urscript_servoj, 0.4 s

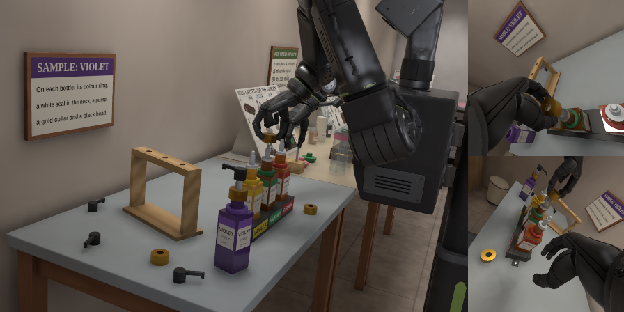R joints 110 82 -101 136 106 -58 -14, 364 -198 971, 0 0 -100, 41 91 0, 37, tips 13 15 104, 20 64 105, 5 64 105, -9 34 56, -18 33 50. L joints 152 3 -117 124 110 -71 132, 361 2 1026, 0 1 -100, -86 -51 -1, 29, tips 12 -19 104, 20 -61 106, 5 -60 105, -9 -35 47, -18 -35 43. Torso joints 645. Base. Camera -52 1079 1249, 41 -88 -24, -89 -44 9
servoj([1.9152, 1.4239, -1.7598, 2.3742, 1.8525, -1.0060, -0.2361]) # right
rq_move(139) # right
set_thumb([0.013, 0.015, 0.104]) # right
set_index([0.020, 0.064, 0.105]) # right
set_middle([0.005, 0.064, 0.105]) # right
set_ring([-0.009, 0.034, 0.056]) # right
set_little([-0.018, 0.033, 0.050]) # right
servoj([2.6584, 0.0505, -2.0404, 2.1720, 1.9145, -1.2470, 2.3085]) # left
rq_move(162) # left
set_thumb([0.012, -0.019, 0.104]) # left
set_index([0.020, -0.061, 0.106]) # left
set_middle([0.005, -0.060, 0.105]) # left
set_ring([-0.009, -0.035, 0.047]) # left
set_little([-0.018, -0.035, 0.043]) # left
set_torso([0.645])
set_base([0.000, 0.000, 0.0000])

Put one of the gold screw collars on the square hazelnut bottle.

servoj([2.6475, 0.0562, -2.0482, 2.1762, 1.9074, -1.2356, 2.3109]) # left
rq_move(209) # left
set_thumb([0.014, -0.037, 0.099]) # left
set_index([0.019, -0.051, 0.103]) # left
set_middle([0.005, -0.052, 0.103]) # left
set_base([0.000, 0.000, -0.0002])
